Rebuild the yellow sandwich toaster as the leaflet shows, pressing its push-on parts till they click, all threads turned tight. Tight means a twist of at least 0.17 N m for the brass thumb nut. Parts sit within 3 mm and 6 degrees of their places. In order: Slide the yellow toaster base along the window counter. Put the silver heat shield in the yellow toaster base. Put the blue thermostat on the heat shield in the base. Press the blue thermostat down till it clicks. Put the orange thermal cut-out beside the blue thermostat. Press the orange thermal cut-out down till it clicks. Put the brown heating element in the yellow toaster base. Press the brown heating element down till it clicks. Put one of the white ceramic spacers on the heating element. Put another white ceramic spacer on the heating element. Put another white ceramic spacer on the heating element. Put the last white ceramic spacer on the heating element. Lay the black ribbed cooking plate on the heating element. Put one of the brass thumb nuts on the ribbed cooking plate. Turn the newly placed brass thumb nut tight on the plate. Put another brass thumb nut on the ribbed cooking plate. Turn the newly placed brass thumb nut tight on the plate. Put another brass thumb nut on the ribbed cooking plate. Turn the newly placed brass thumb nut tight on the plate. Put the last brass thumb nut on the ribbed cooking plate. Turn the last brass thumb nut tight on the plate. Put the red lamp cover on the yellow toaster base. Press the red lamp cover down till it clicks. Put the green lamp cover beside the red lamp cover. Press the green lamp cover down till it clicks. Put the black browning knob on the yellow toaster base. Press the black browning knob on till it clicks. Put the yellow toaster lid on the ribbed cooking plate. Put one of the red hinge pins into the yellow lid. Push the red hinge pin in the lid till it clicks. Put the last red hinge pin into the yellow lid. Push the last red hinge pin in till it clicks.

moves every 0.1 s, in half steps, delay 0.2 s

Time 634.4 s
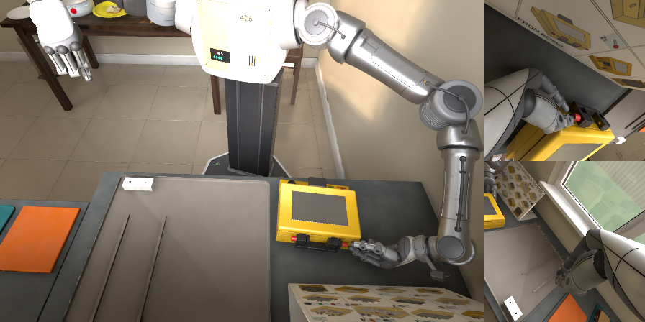C550 R414593389500600501539501408000t517541633i520554635m506548574r489545566e348564478 L580694335406502535501400507000t517460635i517437635m507453580r489456571e625614391

Li500504500
L496498501i500505500
L490498502t500496499i500503499
L485498504t501490497i501509497m500500498r500500498
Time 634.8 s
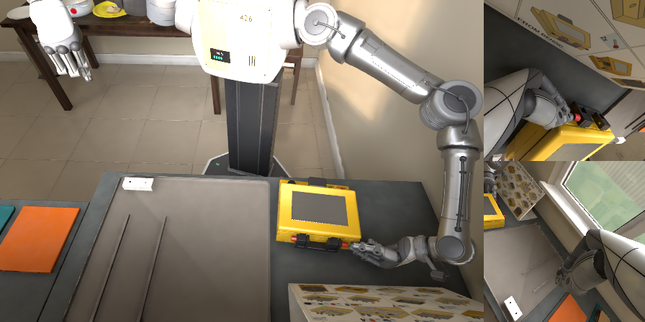C550 R414593389500600501539501408000t517541633i520554635m506548574r489545566e348564478 L580694335406502535501400507000t518455635i517441636m507453580r489456572e625614391

L485496504t501494498i501506498m500500496r500500497
L485496504t500498499i500501500m500500497r500500497
L485498504t500498499m500501500r500500499
L487498504m500500502r500500501
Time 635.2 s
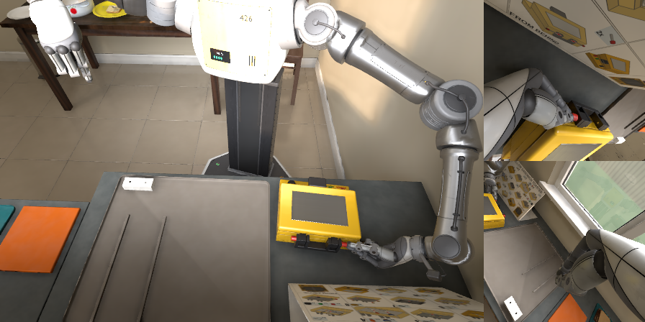C550 R414593389500600501539501408000t517541633i520554635m506548574r489545566e348564478 L577694336407502535501400507000t517456635i518445635m507453578r489456570e625614391

Lt501486496i502512496m501500500r500499500
L495498503t502481493i503518493m500500497r500500497
L508498501t502483494i503516494r500500497
L521496497t501489497i501509497m500500497r500500497
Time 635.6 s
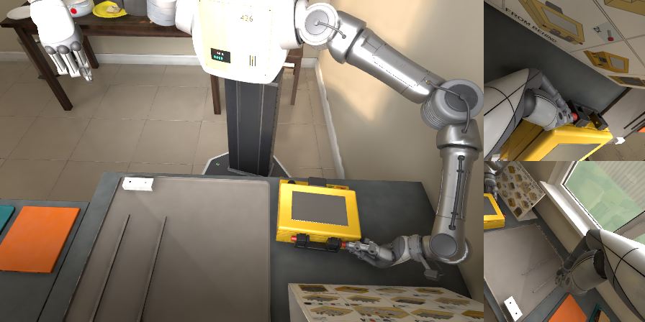C550 R414593389499600501539501408000t517541633i520554635m506548574r489545566e348564478 L576694336406502535501400507000t517456635i518444636m507453578r489456569e626613392

L531492495t501489496i501510496m500500497r500499498
L535490493t501490497i501509497r500499498
L533490493t501489496m500499499
L523490493t501486495i502514495m500499499
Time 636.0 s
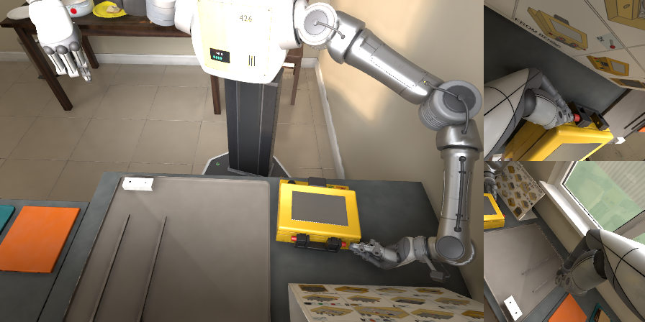C550 R413593389500600501539501408000t517541633i520554635m506548574r489545566e348564478 L580693335406502535501400507000t517456635i518444636m507453574r489456565e625614391

Lt501488496i502512496
Lt501489496i502511496m500500499
Lt501492498i501507498m500500499r500500499
Lt500499499i500499500m500500501r500500501
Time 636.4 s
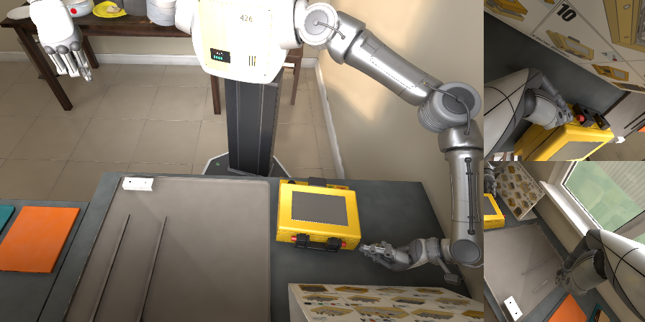C550 R414593389500600501539501408000t517541633i520554635m506548574r489545566e348564478 L585692333406502535501400507000t517455635i518445636m507452572r489455564e624615390

Lm500501504r500501503
Lt500498499m500501506r500501505
Lm500500505r500501505
Li500499500m500500504
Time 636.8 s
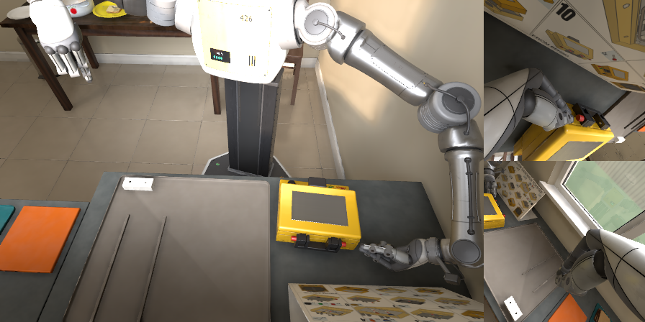C550 R414593389500600501539501408000t517541633i520554635m506548574r489545566e348564478 L585692333406502535501400507000t517458635i518445635m507453575r489456567e624615390

Lr500500502
hold
Lm500500501r500500501
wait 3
Ri500502500
Li500498501
hold
Li500499500
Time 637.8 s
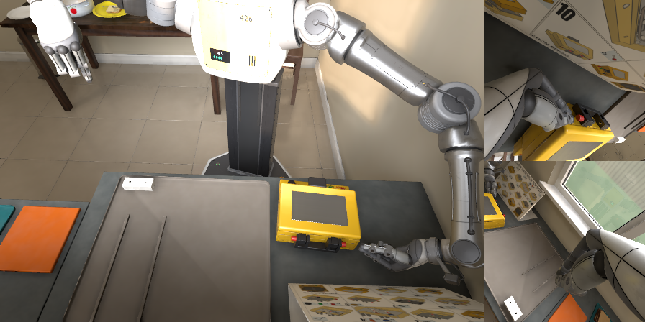C550 R414593389500600501539501408000t517541633i520554635m506548574r489545566e348564478 L585692333406502535501400507000t517459635i518446635m507453580r489456571e624615390

Lt501493498i500504499m500500498r500500499
Lt501494498i500503499m500500497r500500497
Lt501496499i500500499r500500498
Lt501494498i501504499m500500498r500500498
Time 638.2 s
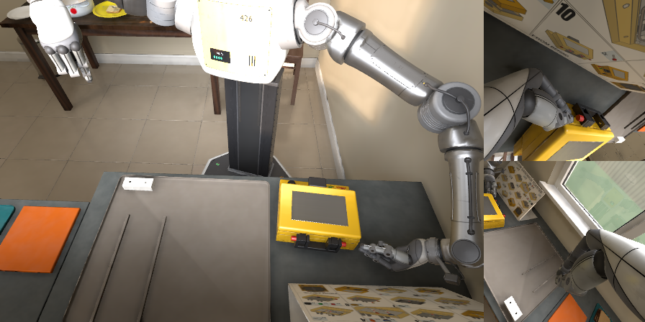C550 R414593389500600501539501408000t517541633i520554635m506548574r489545566e348564478 L585692333406502535501400507000t517457635i518445636m507453579r489456570e624615390

L506484499t501495498m500500498r500499498
L517464496m500500498
L519434497m500500498r500499498
L510410498
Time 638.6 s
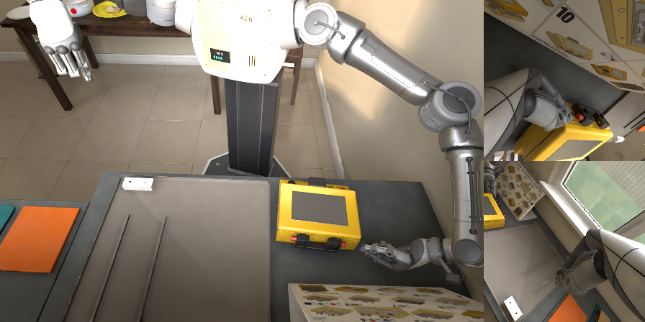C550 R414593389500600501539501408000t517541633i520554635m506548574r489545566e348564478 L586690333406502535501400507000t517456634i518443636m507453576r489456567e624614391

L500398502t500501499i500498500e522432515
L489396506t497516501i498482502m500500503r500501503
L485410508t495529500i498468501m500500505r500501505
L485430508t496529499i498464500m500500505r500501505
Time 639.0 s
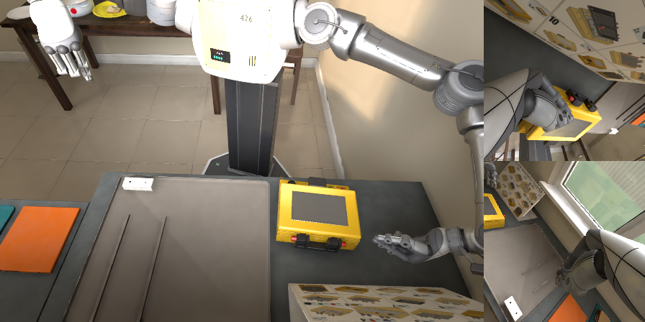C550 R414593389500600501539501408000t517541633i520554635m506548574r489545566e348564478 L587669332406502535500400507000t517460634i518442636m507453575r489455566e631599395

L489458506t497518499i499480497
Lt499507499i500493498
Li500500499
hold
